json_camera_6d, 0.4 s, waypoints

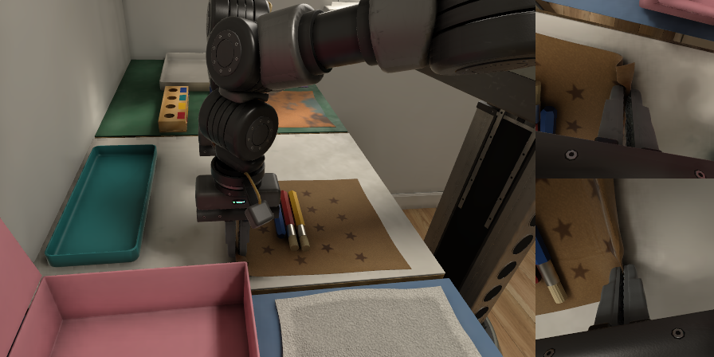R -69 8 706, -5 82 57, -99 3 -14, 2. L -47 104 567, -6 82 57, -99 3 -14, 5. Base. Camera 441, 6 -82 -57
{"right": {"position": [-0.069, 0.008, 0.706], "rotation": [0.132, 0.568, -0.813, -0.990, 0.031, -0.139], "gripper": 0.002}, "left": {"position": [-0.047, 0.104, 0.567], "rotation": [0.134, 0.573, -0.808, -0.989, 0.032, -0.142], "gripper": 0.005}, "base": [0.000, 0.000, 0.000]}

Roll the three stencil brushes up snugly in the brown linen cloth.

{"right": {"position": [-0.049, -0.013, 0.694], "rotation": [0.131, 0.569, -0.812, -0.990, 0.030, -0.139], "gripper": 0.000}, "left": {"position": [-0.027, 0.084, 0.556], "rotation": [0.134, 0.573, -0.808, -0.989, 0.032, -0.142], "gripper": 0.000}, "base": [0.000, 0.000, 0.000]}
